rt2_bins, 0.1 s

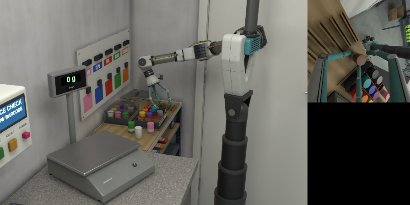R 559 -225 51, -50 2 -86, -62 69 38, 58, tips 0 -35 199, 31 18 200, -30 18 199. Base. Camera -602 1605 878, 52 -78 -35, -83 -56 0

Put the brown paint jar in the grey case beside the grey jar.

0 128 128 128 130 123 131 171 128 128 128 128 128 128 128 128 128 128 128 128
